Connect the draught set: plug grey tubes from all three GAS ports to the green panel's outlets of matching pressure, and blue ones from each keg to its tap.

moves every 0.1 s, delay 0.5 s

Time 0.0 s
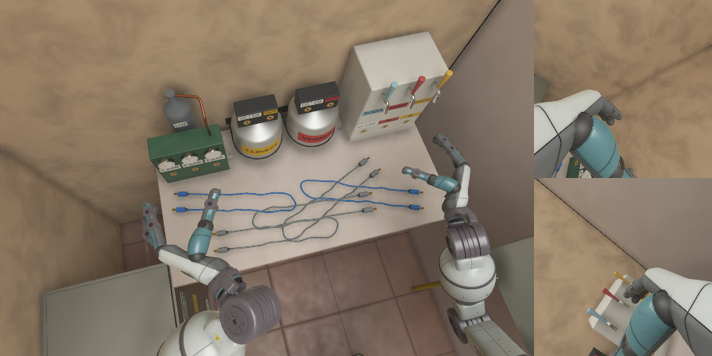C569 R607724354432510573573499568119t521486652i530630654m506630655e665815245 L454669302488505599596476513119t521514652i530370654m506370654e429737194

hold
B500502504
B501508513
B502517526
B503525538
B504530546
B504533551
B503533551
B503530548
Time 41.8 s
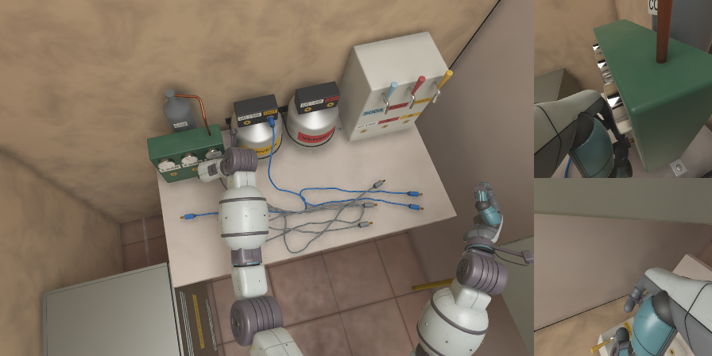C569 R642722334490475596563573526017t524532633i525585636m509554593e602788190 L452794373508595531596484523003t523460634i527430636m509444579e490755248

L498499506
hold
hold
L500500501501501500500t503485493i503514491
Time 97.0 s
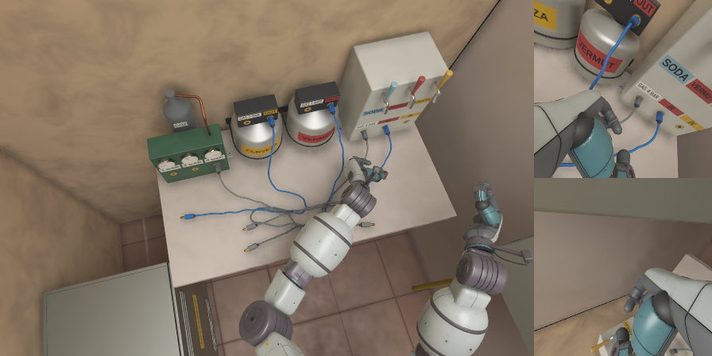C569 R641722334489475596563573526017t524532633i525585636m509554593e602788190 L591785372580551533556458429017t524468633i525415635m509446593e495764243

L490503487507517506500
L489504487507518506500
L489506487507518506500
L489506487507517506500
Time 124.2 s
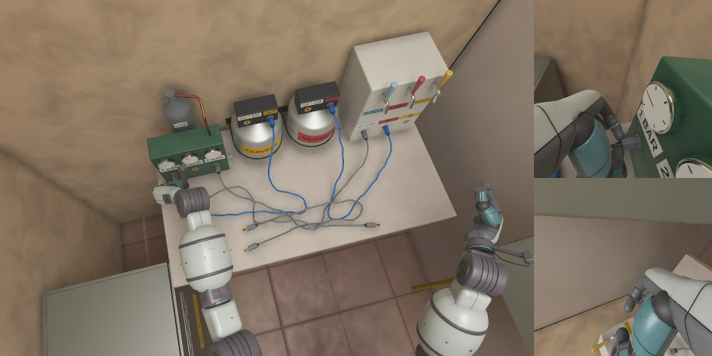C569 R642721333490475596563573526017t524532633i525585636m509554593e602788190 L414795362503576564595477523000t517458632i527431633m509445580e476764225

hold
L502499505499500500500t510480490i504517491
L503499500t508492497i501505497m500501505
L503499499t506504500i499491501m499501511
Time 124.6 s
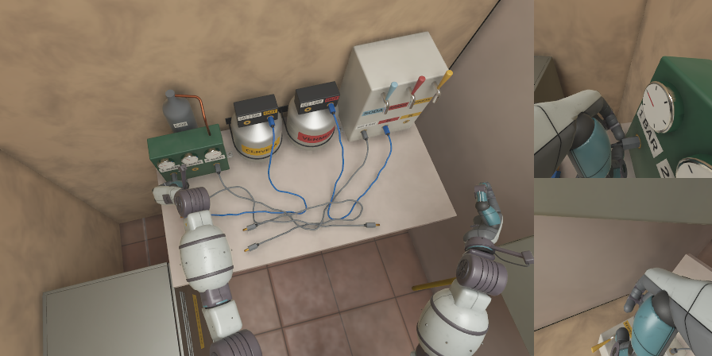C569 R641721333490475596563573526017t524532633i525585636m509554593e602788190 L414795362503576564595477523000t517458632i528430633m509445580e476764225

L502498499t504510502i498485502m499499510
L502498499t505512502i498485502m500499508
L501500499499501500500t503509501m500500503
L501500499t501503499i499498500m500501503
Lt500499499i500501500
L501499500
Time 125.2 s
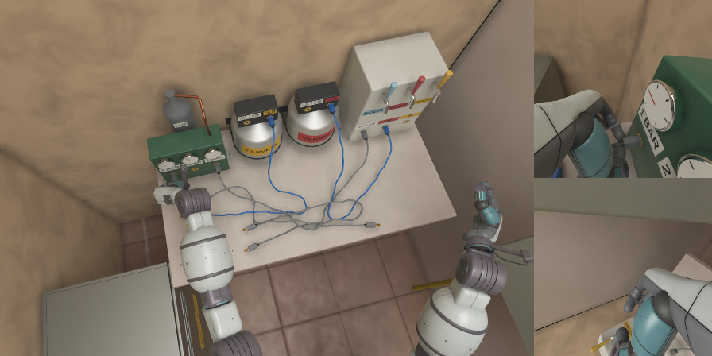C569 R641722334490475596563573526017t524532633i525585636m509554593e602788190 L415795362502577564595478523000t520458633i527429633m509446584e477765224

hold
hold
hold
hold
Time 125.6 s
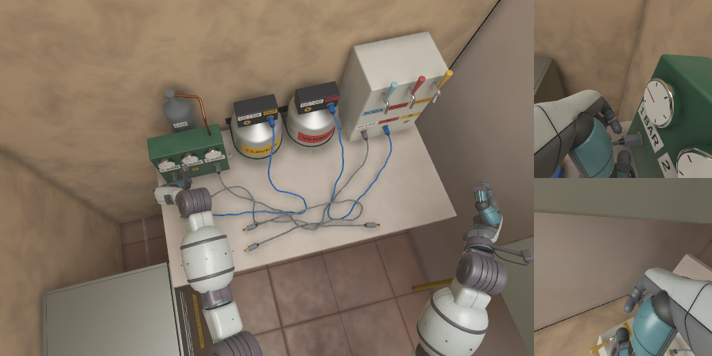C569 R642722334490475596563573526017t524532633i525585636m509554593e602788190 L416795361503577564595478523019t525469634i525414635m508445592e476765224

hold
L499498500
hold
hold
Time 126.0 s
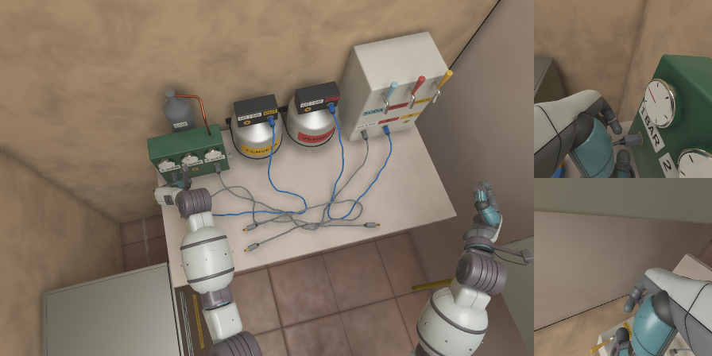C569 R641722334490475596563573526017t524532633i525585636m509554593e602788190 L416795361503577564595478523017t524468633i525416635m508446593e476765224

L500499500
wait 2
L501491490e493502488
L502482478501501500500e489505477
L505475466501504500500e485508463
L512474462501508500500e485509456
L528481468501512501500e489511456
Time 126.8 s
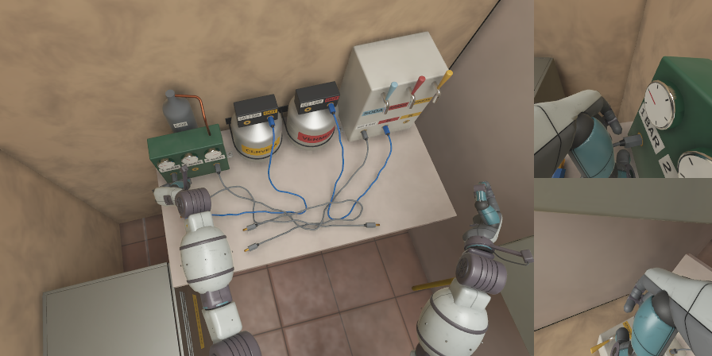C569 R641722334490475596563573526017t524532633i525585636m509554593e602788190 L415794361503577564595478523017t524468633i525416635m508446593e476765224

L543490478502515501500e497512461
L552496487502516500500e501512467
L554498491502516500500e502510472
L555500493502517500500e502508475
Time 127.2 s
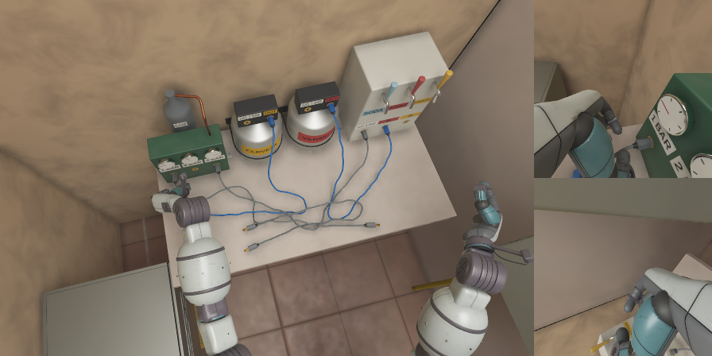C569 R641722334489475596563573526017t524532633i525585636m509554593e602788190 L417787351505577564596478519017t524468633i525416635m508446593e473767215

L554499494503518501500e501506477
L554499494503519501500e500504479
L555502494502520500500e499503481
L555500496503520500500e497501484
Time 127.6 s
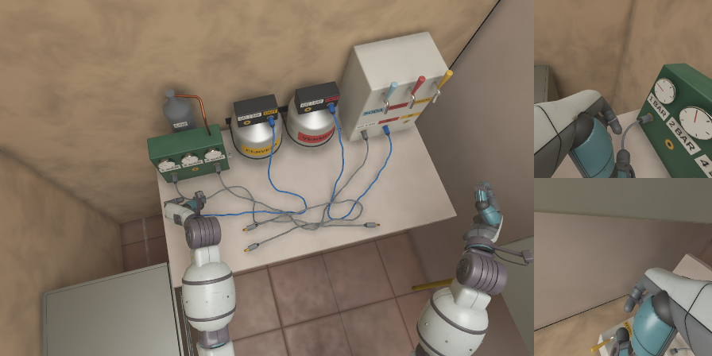C569 R641722334489475596563573526017t524532633i525585636m509554593e602788190 L435783343516575564598480500017t524468633i525416635m508446593e470772199

L554500496503520501500
L554501496503520501500
L554499497503521500500
L554501496503521500500e493495493
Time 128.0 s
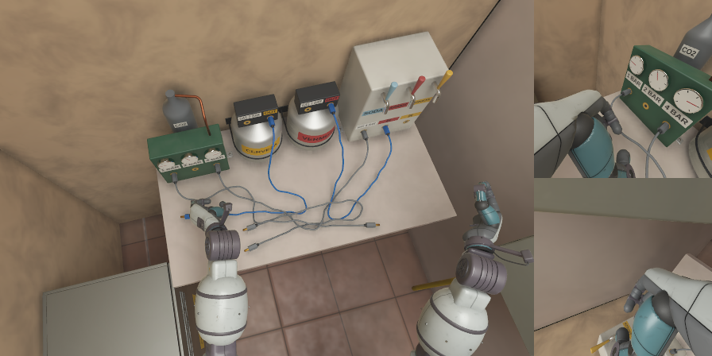C569 R641722334489475596563573526017t524532633i525585636m509554593e602788190 L457783339530574561595482475017t524468633i525416635m508446593e471775190

L554502496503520500500e492494496
L554501497503520501500
L554501497503520501500
L554501497503521501500
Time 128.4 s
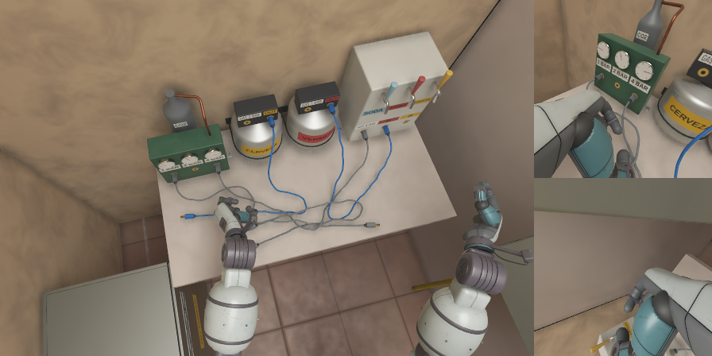C569 R641722334490475596563573526017t524532633i525585636m509554593e602788190 L480783337544573553585485450017t524468633i525416635m508446593e470775184

L555502497503521500500
L555501497503520500500
L555502497503520500500
L556501497503519501500
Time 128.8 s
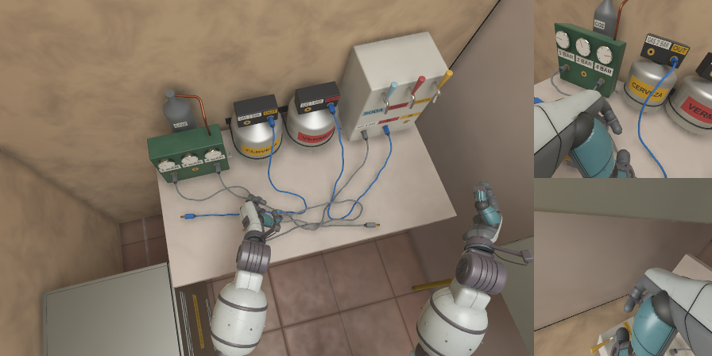C569 R641722334490475596563573526017t524532633i525585636m509554593e602788190 L502784335556572542568489428017t524468633i525416635m508446593e467774183

L556502497503519501500
L556502497502518500500
L555504497502518500500
L556506497502517500500
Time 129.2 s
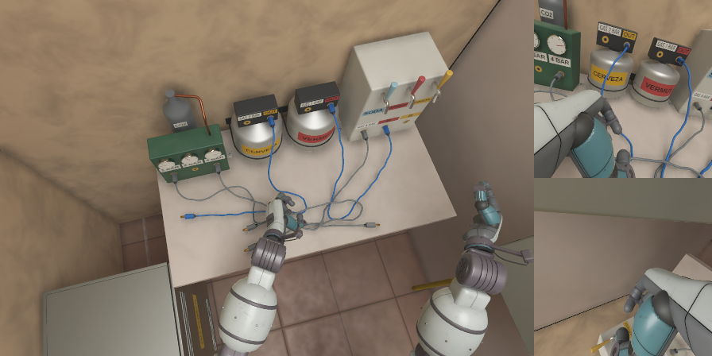C569 R641722334490475596563573526017t524532633i525585636m509554593e602788190 L525785333564572527546493411017t524468633i525416635m508446593e466772186

L555508497502516501500
L553511497502515501500
L547514497502513500500
L534518498502510500500
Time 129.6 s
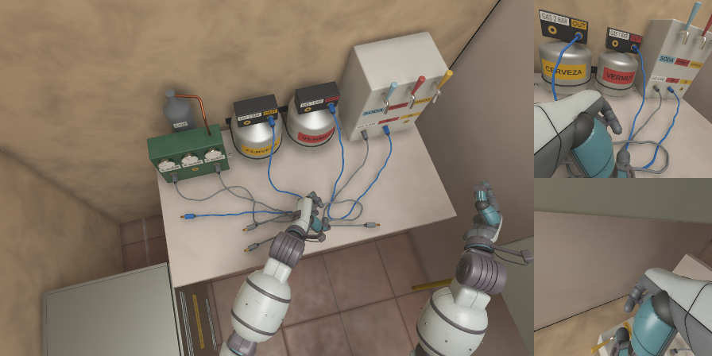C569 R641722334490475596563573526017t524532633i525585636m509554593e602788190 L548786331568572513522496403017t524468633i525416635m508446593e468771194

L520517499501507500500
L508511500
L502504500
hold
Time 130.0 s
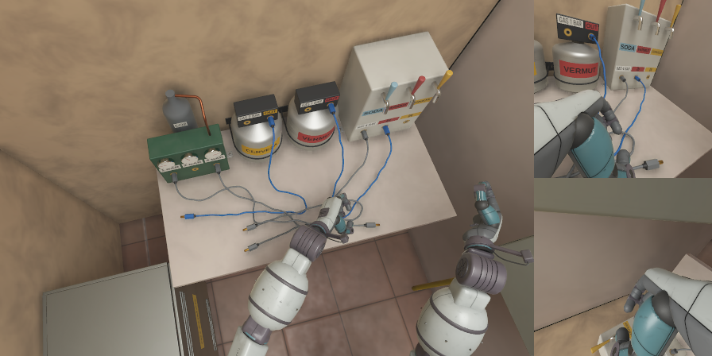C569 R641722334490475596563573526017t524532633i525585636m509554593e602788190 L570791329568573500500499400017t524468633i525416635m508446593e474773204

hold
hold
hold
L500501500
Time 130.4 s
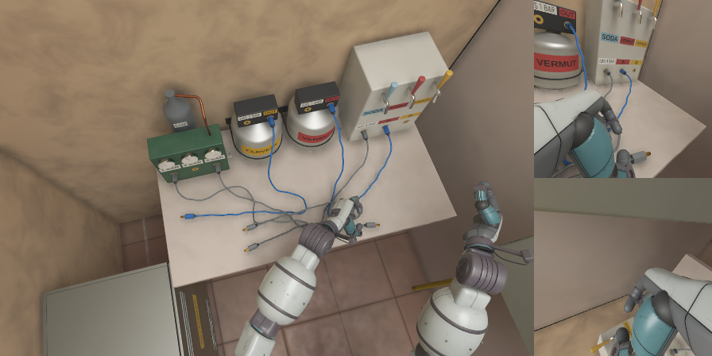C569 R641722334490475596563573526017t524532633i525585636m509554593e602788190 L577796328568573495492500400017t524468633i525416635m508446593e478775208

hold
L500501500
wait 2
L512510498500499500500
L523520496500497500500
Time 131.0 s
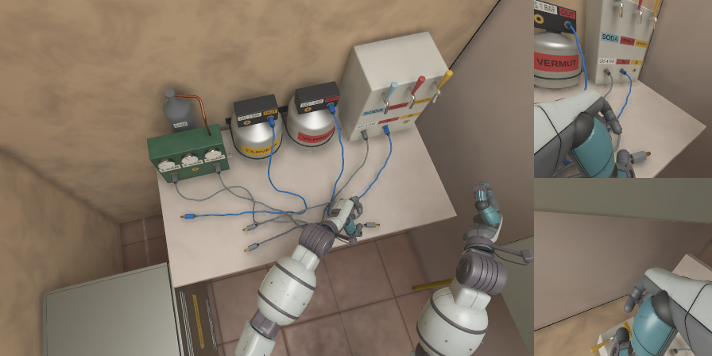C569 R641722334490475596563573526017t524532633i525585636m509554593e602788190 L577796328568573495492500400017t524468633i525416635m508446593e478775208

L529528494500496500500
L525528496501496500500
L516525498
L508520499
L502511500500499500500
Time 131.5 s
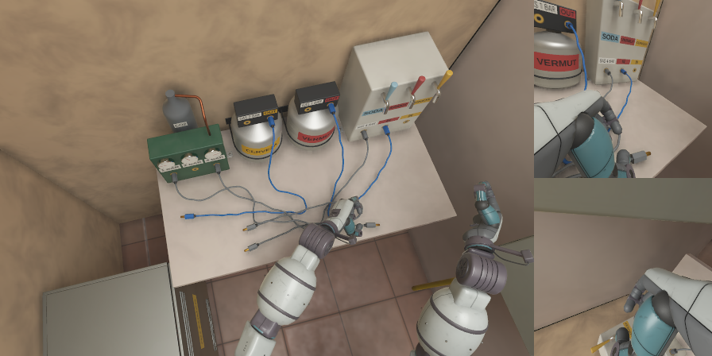C569 R641722334490475596563573526017t524532633i525585636m509554593e602788190 L578797328568573495492501400017t524468633i525416635m508446593e479776207

hold
hold
hold
hold
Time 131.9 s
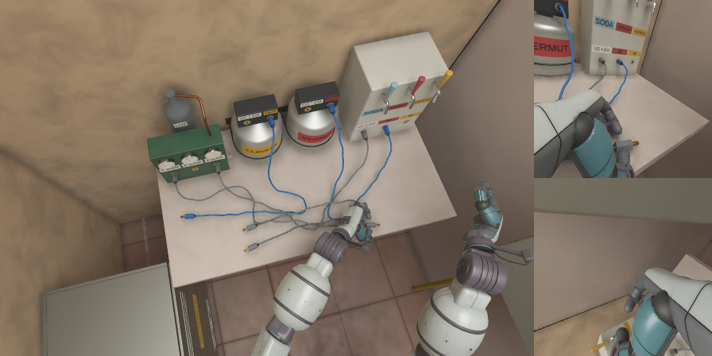C569 R642722334490475596563573526017t524532633i525585636m509554593e602788190 L588809326568573498497501400017t524468633i525416635m508446593e489783204

Lt500498500i500503500
Lt500496500i501505500
hold
Lt500497500i501505500
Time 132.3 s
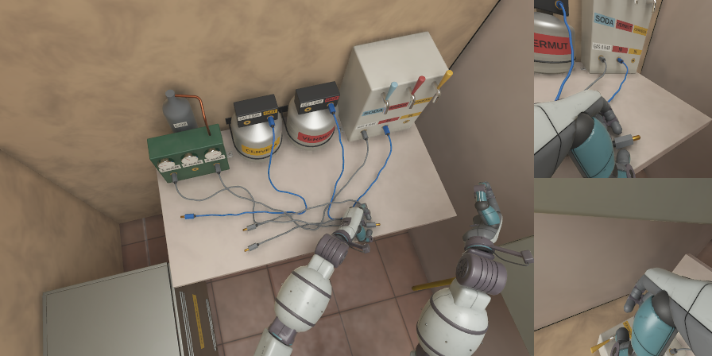C569 R641722334490475596563573526017t524532633i525585636m509554593e602788190 L589811326568574500498502400017t524468633i525416635m508446593e490784203

Lt500498500i500505500
Li500505500
Lt500498500i500505500
Lt500497500i500500499
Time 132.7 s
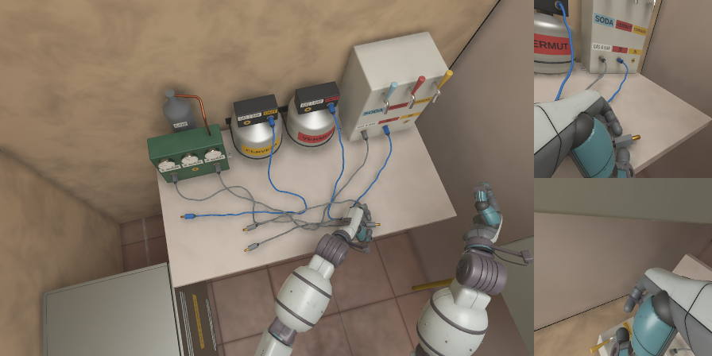C569 R641722334490475596563573526017t524532633i525585636m509554593e602788190 L589811326568574500498502400013t524465633i526419635m508446593e490784203

Lt500496500i500499500
Lt500498498i501504498m500500499
Lt501490495i502513495m500500497
Lt502482490i504521489m501501496
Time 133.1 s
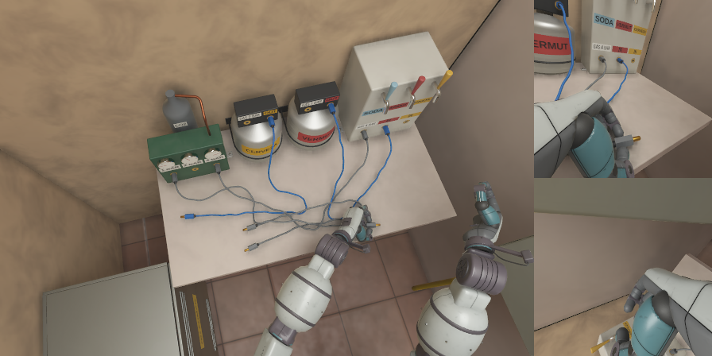C569 R641722334490475596563573526017t524532633i525585636m509554593e602788190 L589811326568574500498502400008t524463633i526424635m508446593e490784203

L500499499t503478489i505522488m501500496
L500488499498498499500t503479490i504519489m501500496
L497474499497494499500i504520489m500500496
L493460500497489498500t503478489m500500496
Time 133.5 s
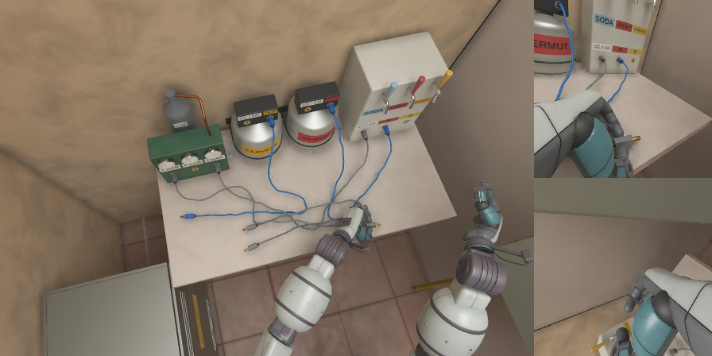C569 R641722334490475596563573526017t524532633i525585636m509554593e602788190 L589811326568574500498502400006t524461633i527425635m508446593e490784203

L487457502497484498500t503477488i504521487m500500496
L482461505496482497500e512507494
L477466508496481498500t503476488i504522487m500500496
L474470511496481498500
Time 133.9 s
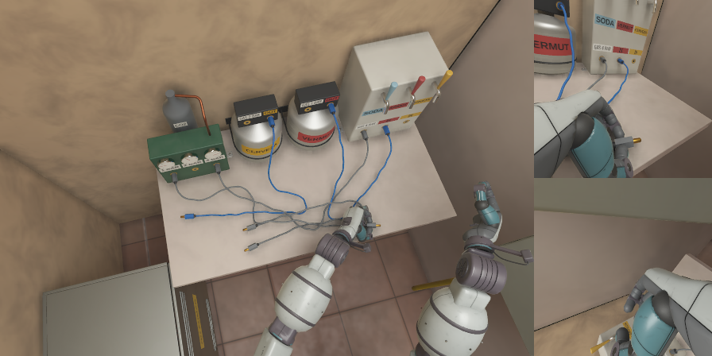C569 R641722334490475596563573526017t524532633i525585636m509554593e602788190 L589808326568573500500501400004t524460633i527428635m509445588e490784203

L473475512496481498500m500500496
L474477513496481498500
L474478513496481498500t504476487m500499498
L475479514496481498500
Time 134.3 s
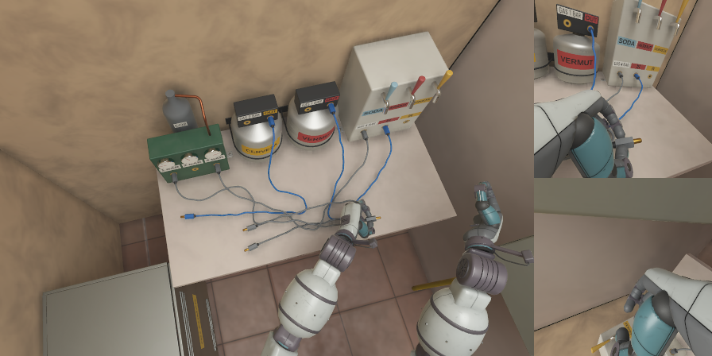C569 R642721334490475596563573526017t524532633i525585636m509554593e602788190 L583791328569571512521496402004t524460634i528428635m509445584e494787200

L475480514496481499500
L476481515496481499500e517500519
L476482517496481499500e517498522
L478483518495481498500e519497525
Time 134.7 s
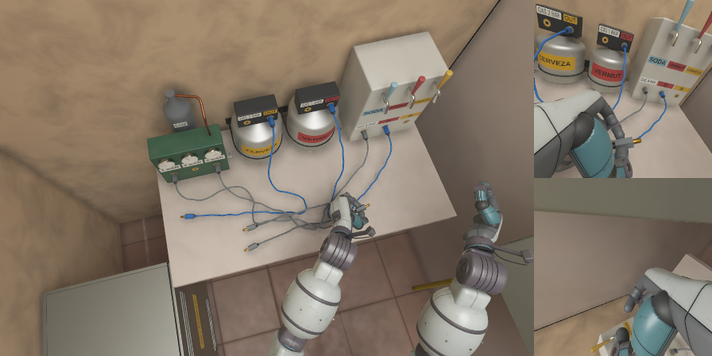C569 R641722334490475596563573526017t524532633i525585636m509554593e602788190 L572780334567570527546489412003t523460634i527429635m509445579e500789201

L479483520495481498500
L480484522496481499500
L481485524496481499500
L483486526496481499500
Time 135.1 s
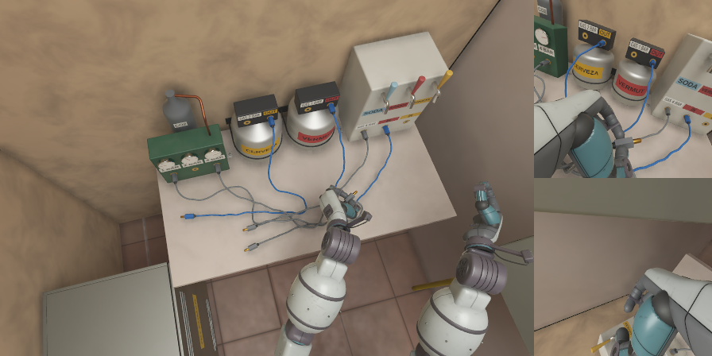C569 R641722334490475596563573526017t524532633i525585636m509554593e602788190 L561772340560569540567483428004t523460634i527429635m509444579e508790206

L485488528496481499500
L487489530495481499500e518482538
L488491533495480499500e505476541
L488491535496480499500e502473542
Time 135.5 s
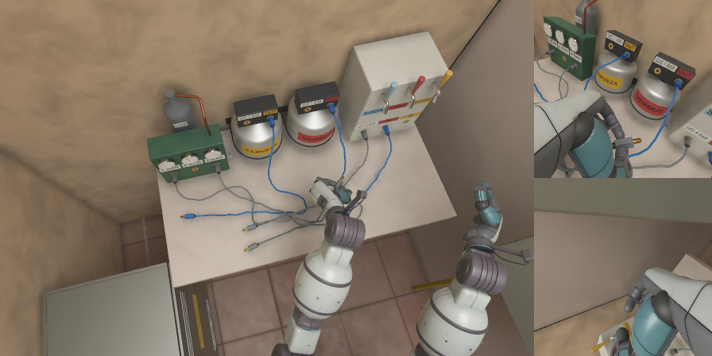C569 R641722334490475596563573526017t524532633i525585636m509554593e602788190 L552765349550570551583477449004t523460634i527429635m509444579e516789216

L489494536496481498500e505473541
L491494538496482498500e504469542
L490494540496481498500e509466542
L488496542496481499500e518464540
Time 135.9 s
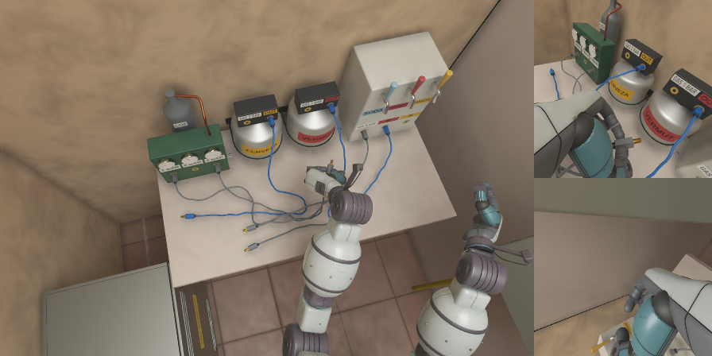C569 R641722334490475596563573526017t524532633i525585636m509554593e602788190 L546760360538572558592471475004t523460634i527429635m509444579e525784230

L490499543496482498500e523464538
L490501543497484499500
L491503538498488499500
L493503529499494500500
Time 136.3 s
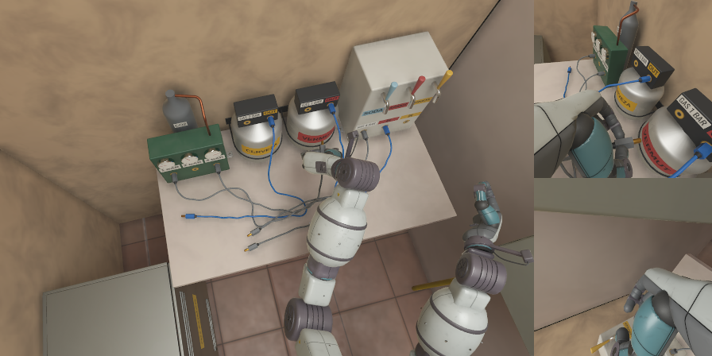C569 R641722334490475596563573526017t524532633i525585636m509554593e602788190 L541758376524574562595468502004t523460634i527429635m509444579e526772247

L496502518500498500500
hold
hold
hold
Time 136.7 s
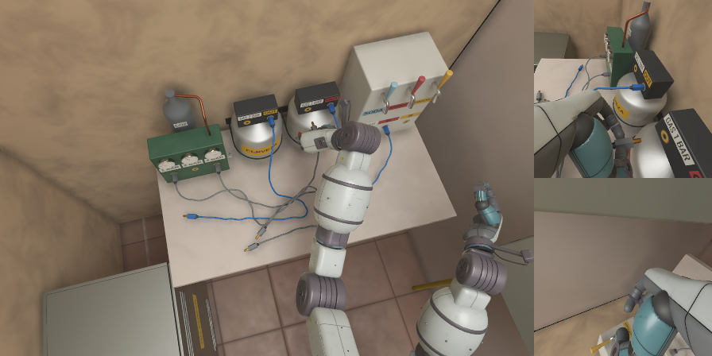C569 R642722334490475596563573526017t524532633i525585636m509554593e602788190 L536758393510577563590466526004t523460634i527429635m509444579e534757263

hold
L499499507498502499500
L498497514497503499500
L497498514
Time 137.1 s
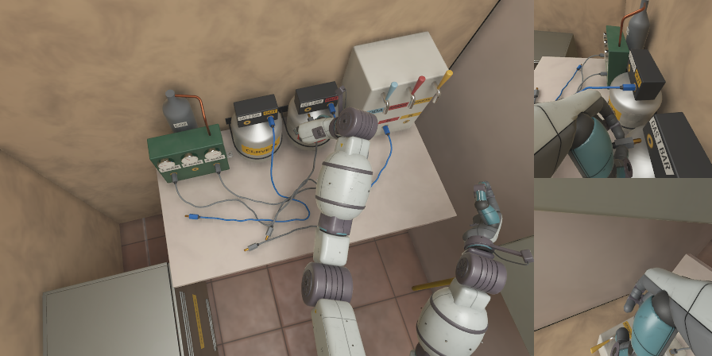C569 R641722334490475596563573526017t524532633i525585636m509554593e602788190 L534758400509578563589466530004t523460634i527429635m509444579e537749269

L498503508499501499500
L498504504500501496500
L498498504502500493500
L498496504503499490500
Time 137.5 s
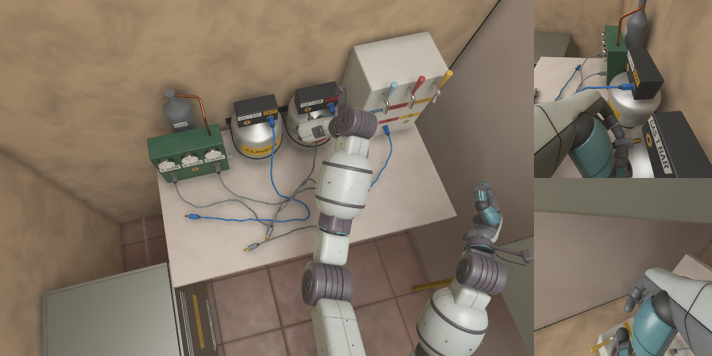C569 R641722334490475596563573526017t524532633i525585636m509554593e602788190 L534758401510578561590466529004t523460634i527429635m509444579e537749269

L498497504503499489500
L498497504502500493500
hold
hold
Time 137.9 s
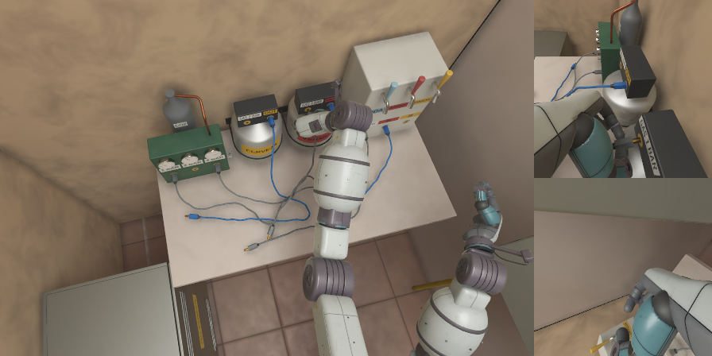C569 R641722334490475596563573526017t524532633i525585636m509554593e602788190 L533759405514579560589463527003t523460634i527429635m509444579e538745272

L499498505502500494500
L498498508503499489500
L497498510502499491500
L498498510
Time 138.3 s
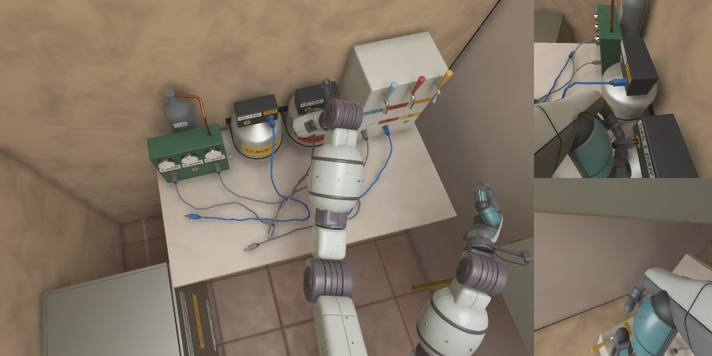C569 R641721334490475596563573526017t524532633i525585636m509554593e602788191 L533758406523575562584452527003t522459634i527429636m509444579e538745272

L498498511500499500500
L498498512
L498499511500499500500
hold
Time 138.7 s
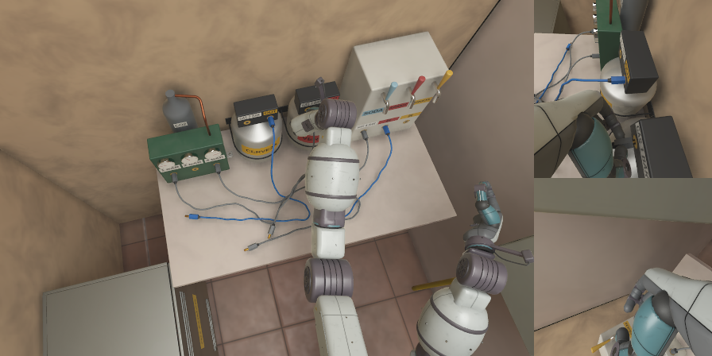C569 R641721334490475596563573526017t524532633i525585636m509554593e602788191 L533758407529571564578444527003t522459634i527428636m509444579e538745272

hold
hold
L500501503501501501500t505483492i503517490
L501502499502502501500t502494497i501506497e495507495
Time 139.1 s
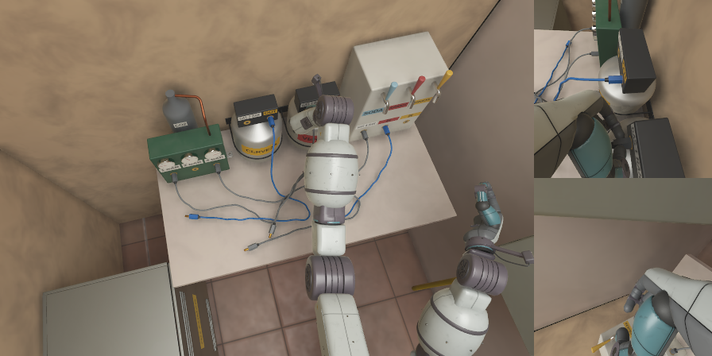C569 R641721334490475596563573526017t524532633i525585636m509554593e602788190 L533758409529571564577443528003t520459633i527428636m509444579e538742274

L501502498t499500500i498500500
L501501498501502500500t499501500i492499499
L502502497501502500500
L502501497t499501500i499499500
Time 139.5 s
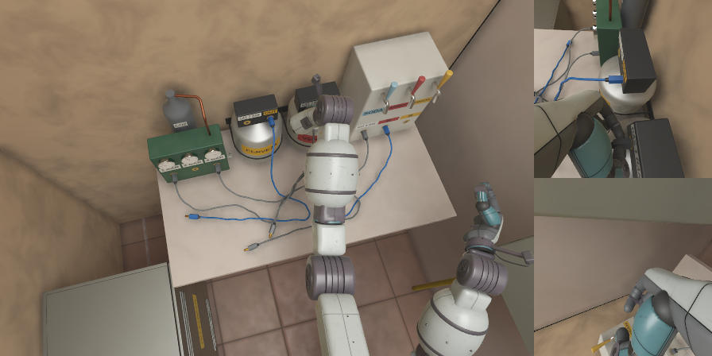C569 R641721333490475596563573526017t524532633i525585636m509554593e602788190 L533758409529571564577443528003t520459633i527428636m509444579e538741274

Lt499503500i499497500
L502500500t500507501i498491499m500501504
L502500500t503511501i498488498m500500507
Lt503508499m500500507
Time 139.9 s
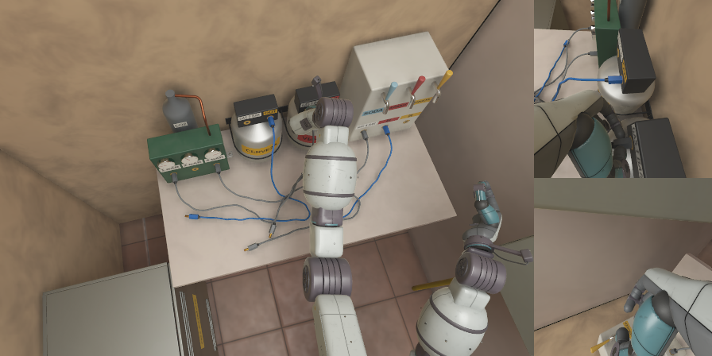C569 R641722334490475596563573526017t524532633i525585636m509554593e602788190 L533758409530570565578443526005t521460633i528427637m509444579e537743273

Lt503502499i500496500m500500508
Lt502498499i500501500m500500506
L500499498m500501506
L499492490
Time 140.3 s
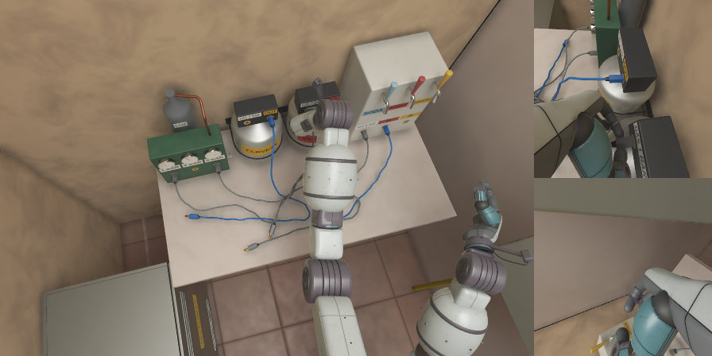C569 R641722334490475596563573526017t524532633i525585636m509554593e602788190 L533758408531570565578443525012t520465634i526421636m509445581e537745272

L499484480t500499500
L505475471500500496500e490514491
L514471469500501493500e479510492
L524471474500501489500e475502496
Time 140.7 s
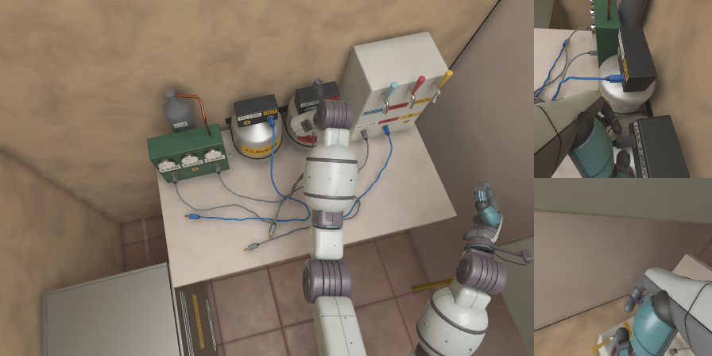C569 R641722334490475596563573526017t524532633i525585636m509554593e602788190 L534758408531570565578443525019t524469633i525415635m509445590e537745272

L533472481500502487500e477494500
L538474489499502487500e489490504
L538478494499502488500e497489507
L533482499500502490500e500490507
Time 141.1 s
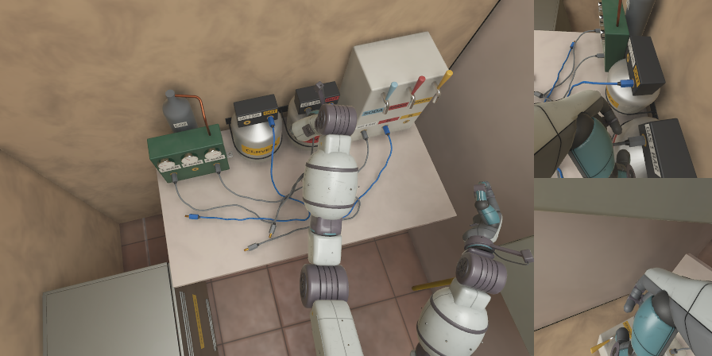C569 R641722334489475596563573526017t524532633i525585636m509554593e602788190 L535751399533568565576440525017t524468633i525416635m509446593e535749269

L524487500500501493500e502492506
L513492500500501496500
hold
hold
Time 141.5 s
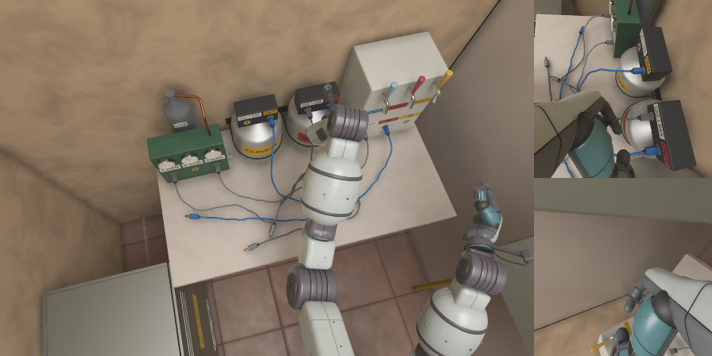C569 R641722334490475596563573526017t524532633i525585636m509554593e602788190 L548740392544562565566429523017t524468633i525416635m509446593e527749268

hold
B500501501
B500504504
B500508509
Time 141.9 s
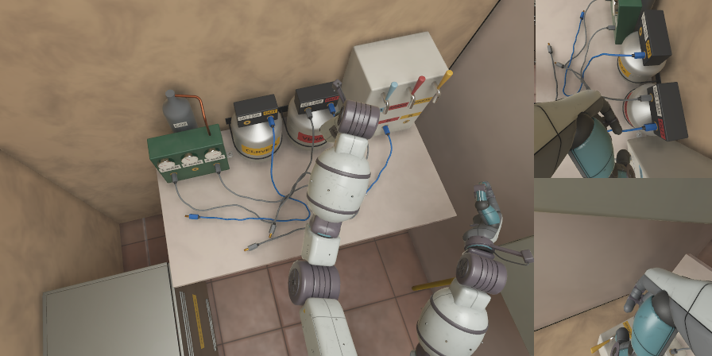C569 R641722334490475596563573526017t524532633i525585636m509554593e602788190 L557735392549558565560423523017t524468633i525416635m509446593e528746270

B500512514
B500516519
B501521523
B501525528
